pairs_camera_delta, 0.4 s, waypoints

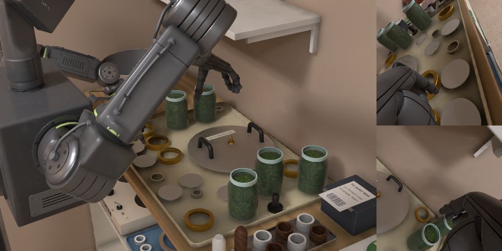R 64 -81 1229, 3 88 48, 86 -27 44, 81, tips 13 -10 103, 18 89 104, 3 90 105, -11 90 102, -24 88 86. L -169 34 1546, 3 87 49, -79 -28 54, 54, tips 13 7 104, 13 -82 106, 5 -37 62, -8 -34 56, -18 -33 51. Base. Camera 832, -3 -87 -49

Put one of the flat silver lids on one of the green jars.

R: rotation rx=+0.1 ry=+0.0 rz=+0.0 | L: position x=+1 y=+31 z=+16 rotation rx=-0.1 ry=-0.4 rz=-0.2 grip=-1 thumb thumb_x=+0 thumb_y=-1 thumb_z=+1 index index_x=+0 index_y=-2 index_z=+0 middle middle_x=+0 middle_y=+1 middle_z=+0 ring ring_x=+0 ring_y=+0 ring_z=+0 little little_x=+1 little_y=+0 little_z=-1
